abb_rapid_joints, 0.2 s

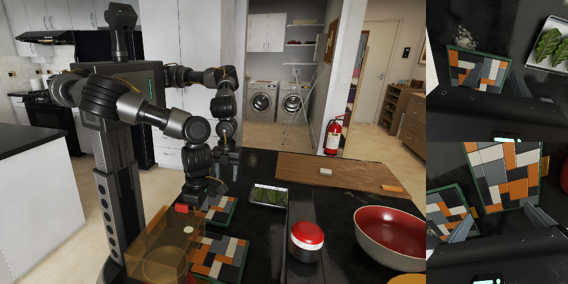R joints 96 17 -121 71 -64 14 -51, 621 -220 1012, 0 0 -100, 27 -96 0, 110. L joints 94 0 -112 73 -70 9 89, 568 41 1019, 1 0 -100, 96 27 1, 59. Torso joints 880. Base. Camera 983 -691 1496, -51 78 -36, 84 55 0
T_ROB_R: MoveAbsJ [95.6,17.5,-120.6,70.5,-64.0,14.3,-51.0], vmax, fine, tool0;
T_ROB_R: g_MoveTo 109.9;
T_ROB_L: MoveAbsJ [93.5,0.4,-111.9,72.8,-69.8,9.1,89.0], vmax, fine, tool0;
T_ROB_L: g_MoveTo 59.1;
Set_torso [879.6];
Set_base [0.0,0.0,0.0];

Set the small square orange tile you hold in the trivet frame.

T_ROB_L: MoveAbsJ [97.4,5.0,-111.1,86.3,-69.8,8.6,97.0], vmax, fine, tool0;
T_ROB_L: g_MoveTo 91.9;
Set_base [-0.1,0.0,0.0];
